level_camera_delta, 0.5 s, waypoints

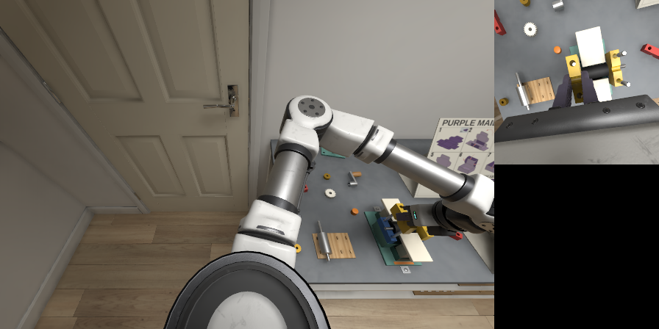R 440 513 241, 4 92 39, 100 -4 0, 18. Base. Head 0 50. Camera 671, 0 77 64, 100 0 0

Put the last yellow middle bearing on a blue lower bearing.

R499505501500500501482 B500500500
